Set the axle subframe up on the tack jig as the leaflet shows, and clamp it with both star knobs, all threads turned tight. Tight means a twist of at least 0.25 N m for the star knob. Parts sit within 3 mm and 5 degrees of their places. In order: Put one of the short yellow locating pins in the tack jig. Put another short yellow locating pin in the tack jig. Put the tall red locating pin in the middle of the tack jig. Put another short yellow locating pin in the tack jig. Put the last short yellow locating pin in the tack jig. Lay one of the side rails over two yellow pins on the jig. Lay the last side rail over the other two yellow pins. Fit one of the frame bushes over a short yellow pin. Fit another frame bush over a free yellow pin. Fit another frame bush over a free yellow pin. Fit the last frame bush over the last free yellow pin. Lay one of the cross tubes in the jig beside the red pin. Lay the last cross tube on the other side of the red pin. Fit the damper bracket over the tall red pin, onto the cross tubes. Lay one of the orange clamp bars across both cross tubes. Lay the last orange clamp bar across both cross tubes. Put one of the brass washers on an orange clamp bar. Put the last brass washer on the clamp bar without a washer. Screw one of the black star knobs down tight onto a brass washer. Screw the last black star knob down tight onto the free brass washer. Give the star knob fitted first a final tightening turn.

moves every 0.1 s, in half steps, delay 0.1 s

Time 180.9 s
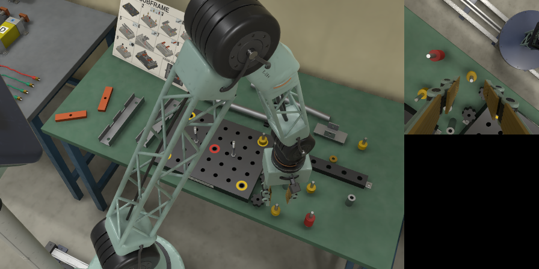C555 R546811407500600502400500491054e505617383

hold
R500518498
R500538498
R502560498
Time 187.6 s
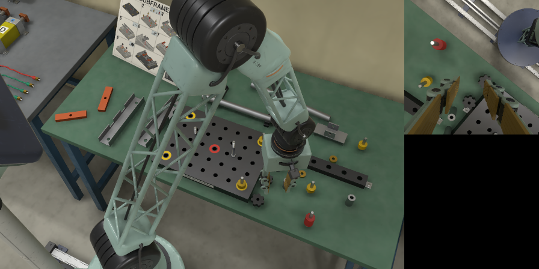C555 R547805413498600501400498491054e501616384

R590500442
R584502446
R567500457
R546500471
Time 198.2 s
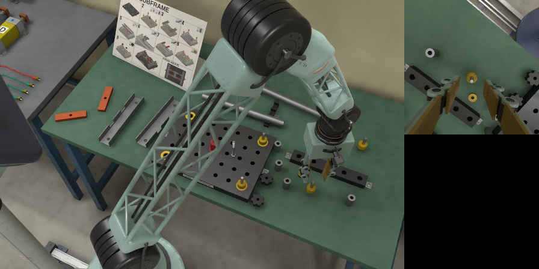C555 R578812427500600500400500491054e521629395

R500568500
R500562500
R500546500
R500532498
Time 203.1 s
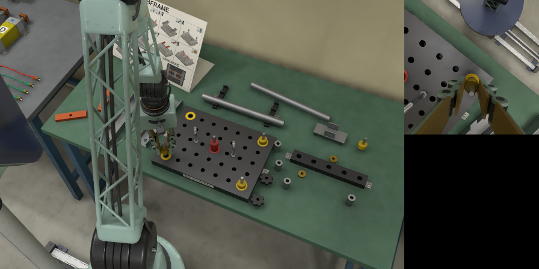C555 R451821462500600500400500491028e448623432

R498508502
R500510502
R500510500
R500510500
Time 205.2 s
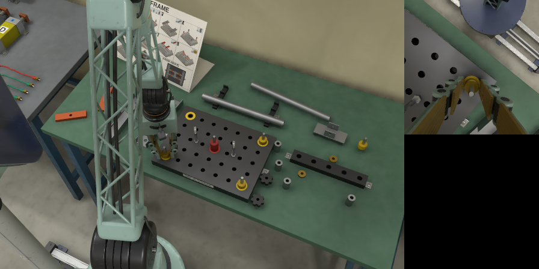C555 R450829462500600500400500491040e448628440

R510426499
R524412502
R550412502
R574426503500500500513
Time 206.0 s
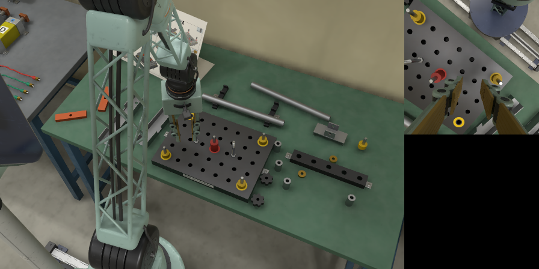C555 R474803464498600501400498491041e458613411

R615492504
R615496504
R615498504
R615500504
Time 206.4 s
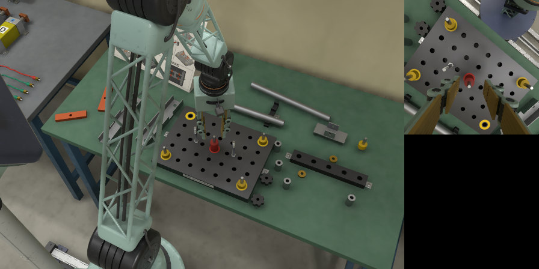C555 R501801465498600501400498491054e473616410

R615500504
R615500504
R615500504
R615502504
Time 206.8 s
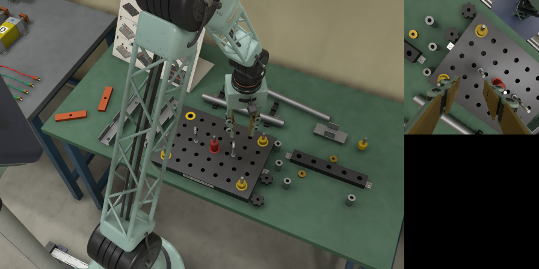C555 R525801466498600501400498491054e486620411

R615502504
R615502504
R612500502
R615500504
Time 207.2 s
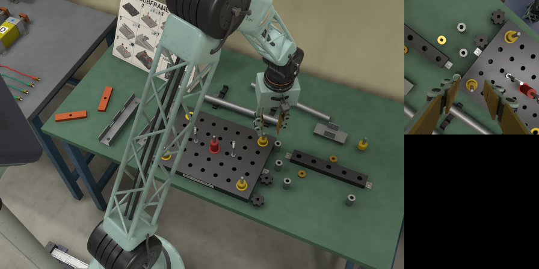C555 R549801467498600500400498491054e499625412

R615502506
R615502506
R615502504
R615502504
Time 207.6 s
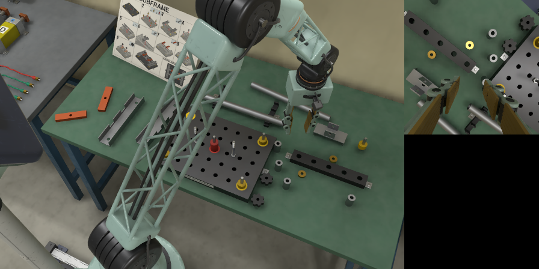C555 R572801468498600500400498491054e512632413

R615504504
R613506504
R615508504
R615508506
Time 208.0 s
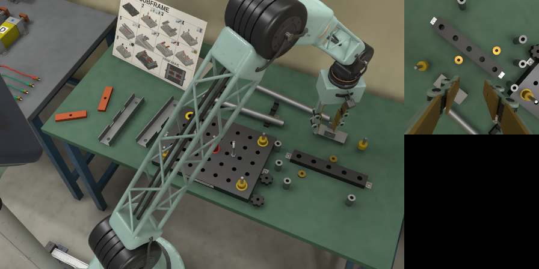C555 R596801470498600500400498491054e526641415

R615512504
R611516504
R606524503
R596530503
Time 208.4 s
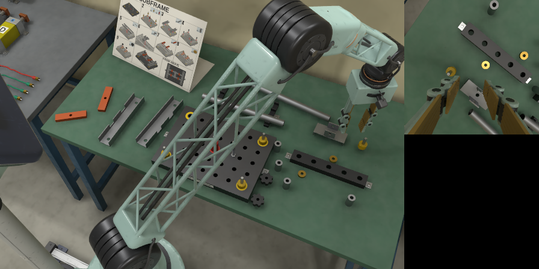C555 R617804471498600500400498491054e537650416

R570534503
R542534503
R518522501
hold
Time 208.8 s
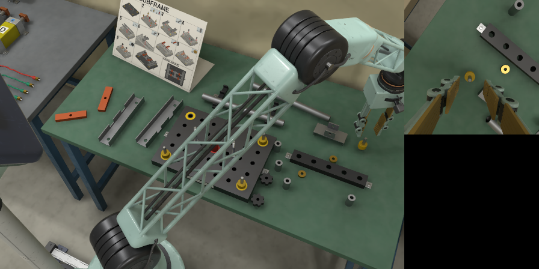C555 R629810471498600500400498491054e547661417

hold
R500500500500500498500
hold
hold
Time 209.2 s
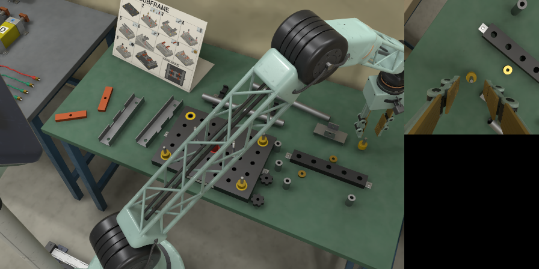C555 R630811471500600500400500491054e547661417

R500518500
R500538500
R500560500
R500566500
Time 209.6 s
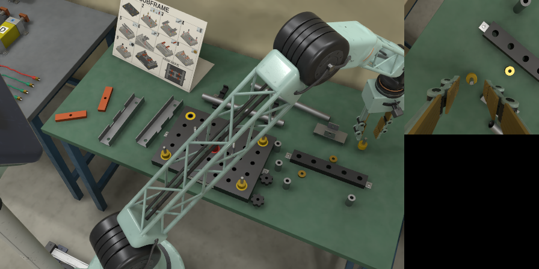C555 R630816471500600500400500491054e548663418

R500560500
R500548500
R500532500
R500526500
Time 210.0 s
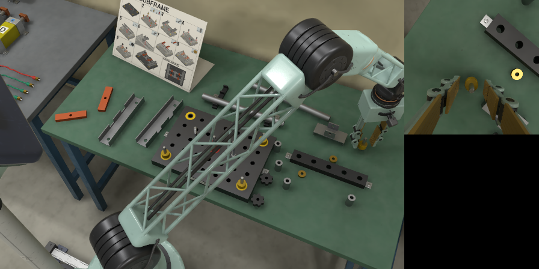C555 R630828471500600500400500491054e552670421

R500516500
hold
hold
R500498498500500500465
hold
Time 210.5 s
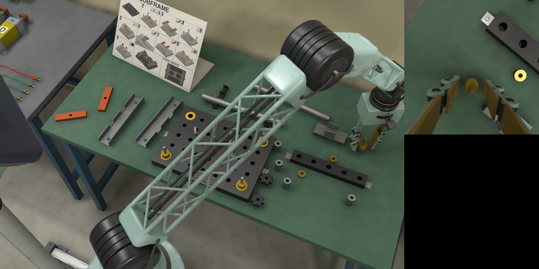C555 R630831471500600500400500491054e553671421

R500500500
hold
hold
hold
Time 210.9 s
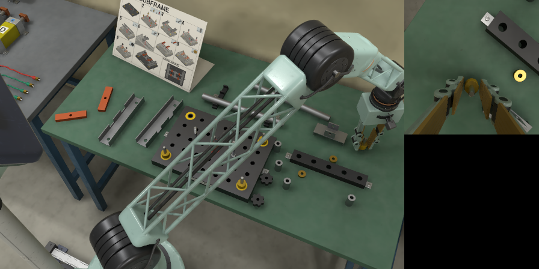C555 R630831471500600500400500491029e553671422

hold
hold
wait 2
R496480500
R488456503
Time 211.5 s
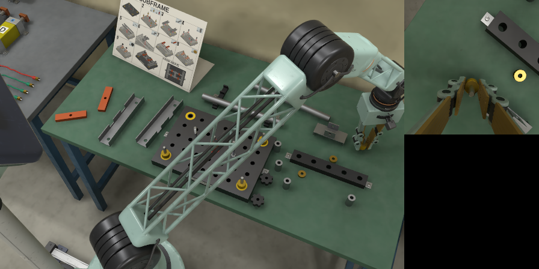C555 R630831471500600500400500491028e553671421

R465434509
R441430514
R419436520
R405450523
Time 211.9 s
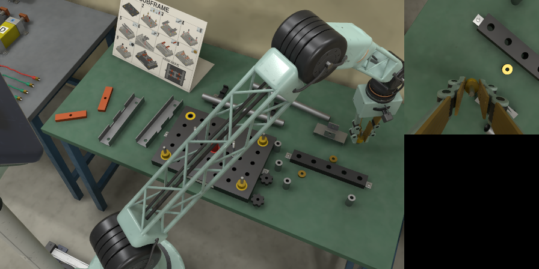C555 R621817473501600501400501491028e542658420

R398466525
R394474526
R392480526
R391486524
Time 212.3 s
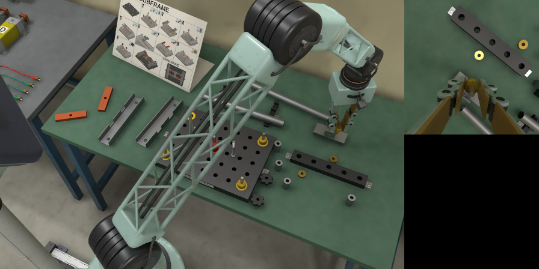C555 R602811478502600500400502491028e531649421

R393490524
R392492526
R390496526
R390498526
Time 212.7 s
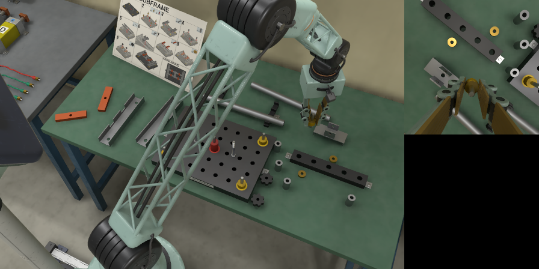C555 R579809483502600500400502491028e517641424

R392500526
R392500526
R392498526
R392500526
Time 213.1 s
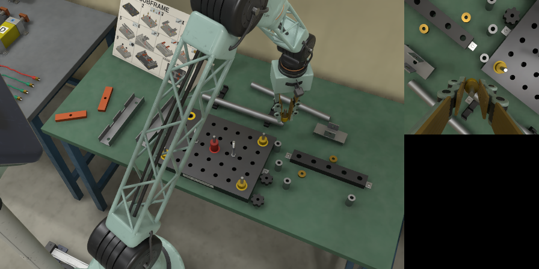C555 R555808488502600500400502491028e504635427

R392500526
R392500526
R390502526
R390502528
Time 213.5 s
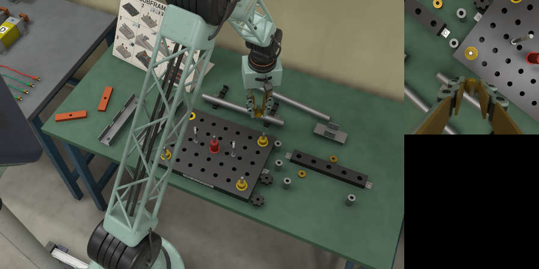C555 R532808493502600500400502491028e491632431

R392504528
R392506526
R390508526
R390510526
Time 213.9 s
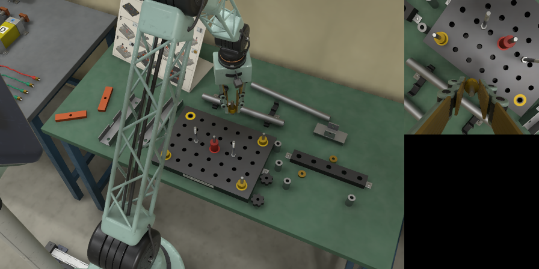C555 R509809499502600500400502491028e479630435

R392514526
R394520526
R400530525
R411538522
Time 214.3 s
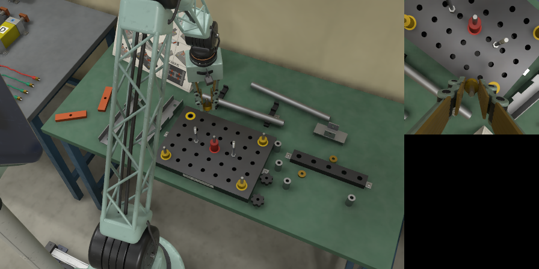C555 R486812504502600499400502491028e466630440

R439540514
R467536508
R488524505
hold
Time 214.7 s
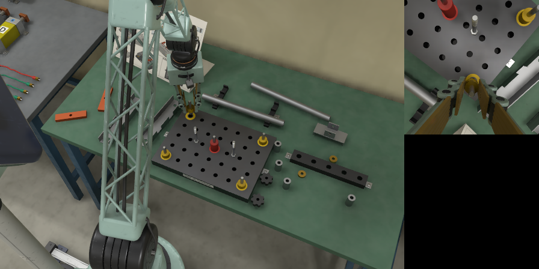C555 R472820507501600499400501491028e459635447

R500500500
hold
hold
hold
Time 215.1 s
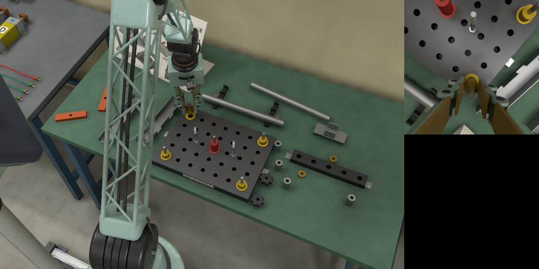C555 R472821508500600500400500491028e460635448

R500504500
R500508500
R500510500
R500510500
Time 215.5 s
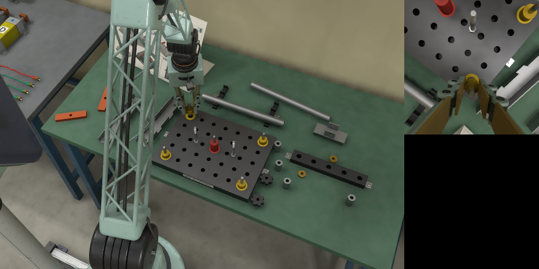C555 R472822508500600500400500491028e460636449

R500510500
R500512500
R500518500
R500524500
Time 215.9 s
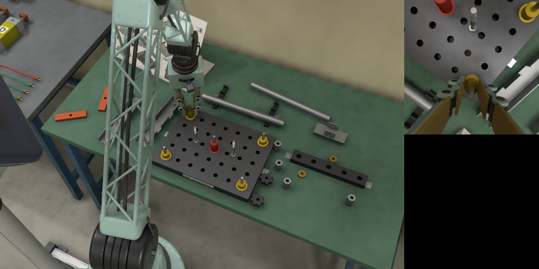C555 R472825508500600500400500491028e460637451

R500520500
R500512500
R500506500
hold
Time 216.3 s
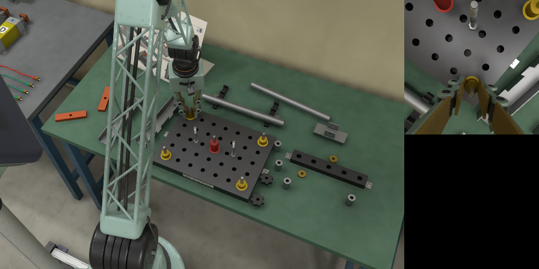C555 R472828508500600500400500491028e461640453

hold
R500506500500500498512
hold
R500506500500500500500
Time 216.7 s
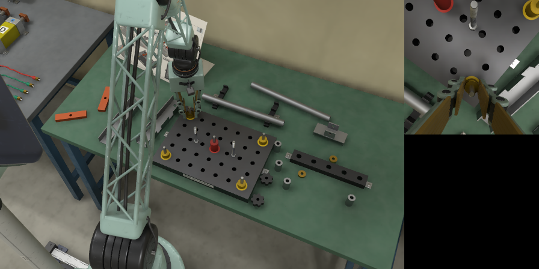C555 R472828508500600500400500491029e461640453

hold
hold
hold
R498480500
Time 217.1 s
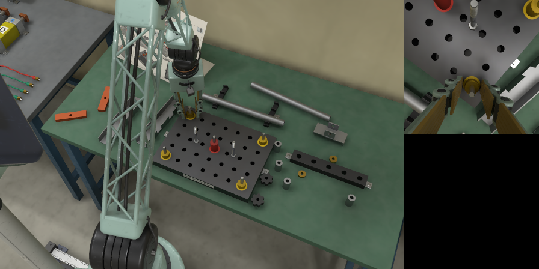C555 R472829508500600500400500491041e461640454

R496456500500502500533
R488426497500506500500
R478414498500514500500
R462428497500524500500
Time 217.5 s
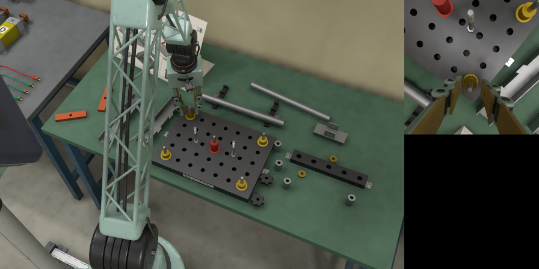C555 R471820507500600500400500493048e459634447

R448458496498534500500
R438484496498538500500
R437492494498538500500
R437498494498538502500
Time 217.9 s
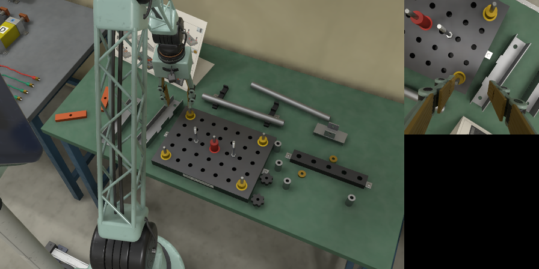C555 R461810507501600500401501516074e451628439

R438506496498538504500
R439518494500536502500
R447530494500534502500
R464538497500524502500
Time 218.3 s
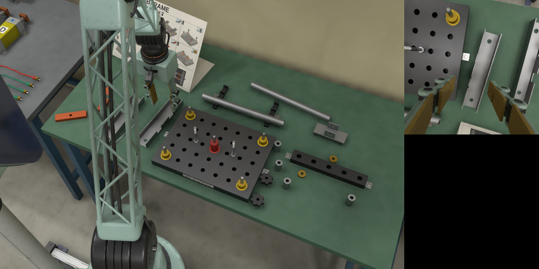C555 R448811506501600500410501543074e444628440

R482538499500512502500
R492526499
hold
R500498500
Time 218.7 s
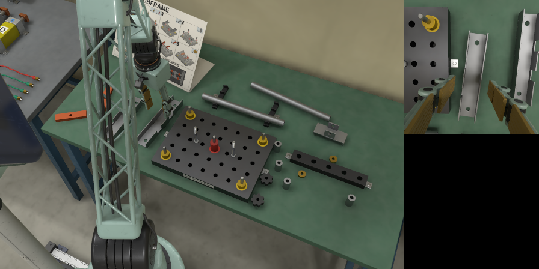C555 R442818505501600499415501553074e441632445

hold
R500504500500500502500
R500516500
R500532502
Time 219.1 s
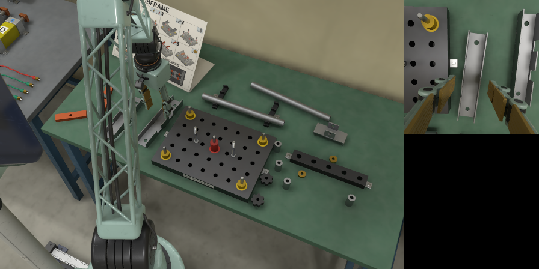C555 R442818505500600500415500553074e441632446

R500550502
R500560500
R500554498
R500540500502498500500
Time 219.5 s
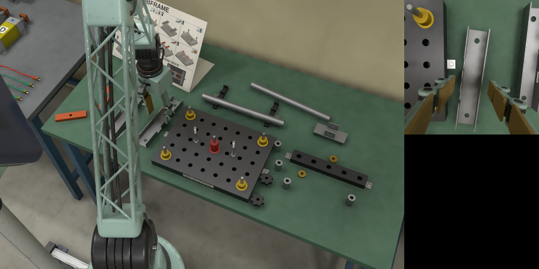C555 R442828505500600499415500553074e441638453

R500528500
R500524500
hold
R500504500
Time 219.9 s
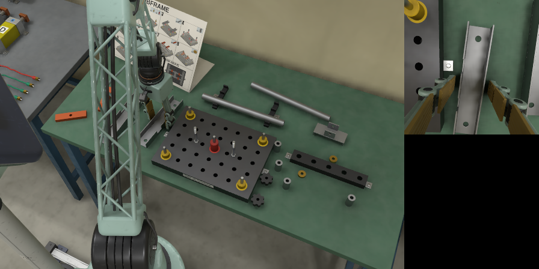C555 R442835505500600500415500552074e441642458

hold
R500500500500500500465
hold
hold
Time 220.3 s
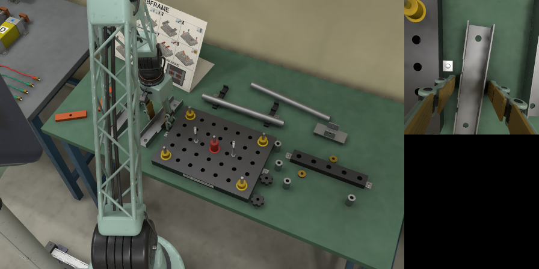C555 R442835505500600500415500552074e441642459

hold
hold
hold
hold
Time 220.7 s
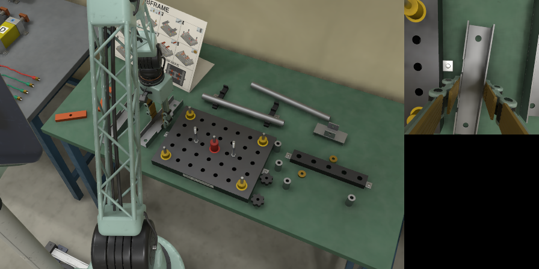C555 R442835505500600500415500552049e441642458

hold
R500478500
R502452498
R509420489
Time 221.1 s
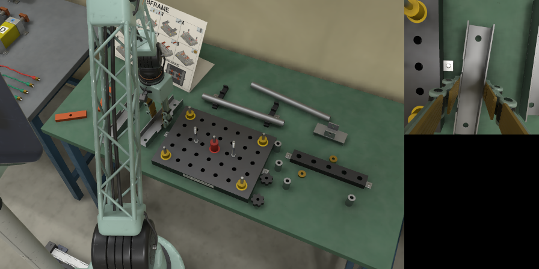C555 R442833505500600500415500552049e441642458

R519400481500496500500
R536402463500494500500
R552418446500492500500
R565450433500490500500
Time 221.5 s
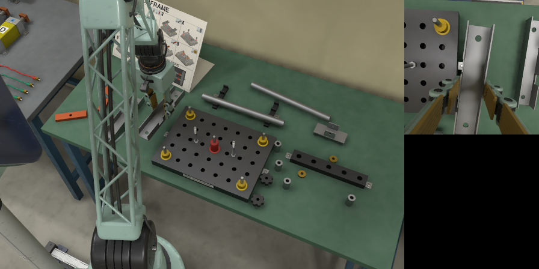C555 R448814499500600501413500550049e444629442

R567476429498488500500
R554502446496490498500
R534512464
R515510483496498496500
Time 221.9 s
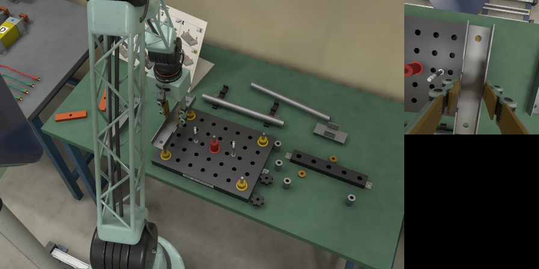C555 R460811486499600501410498543049e452622430

hold
hold
hold
R500500502
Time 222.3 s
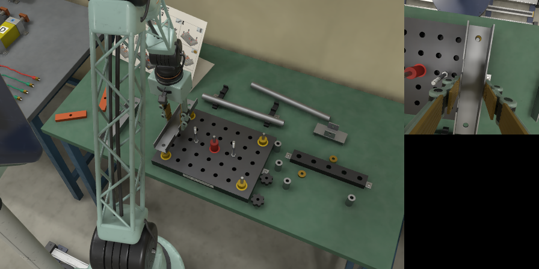C555 R461812485500600500409500542049e453623431

R502504502
R502506502
R500506500
R500508498
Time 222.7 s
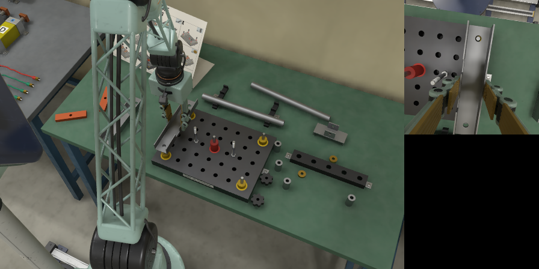C555 R461814486500600500409500542049e453624433

R500510498
R500516500
R500522500
R500528500
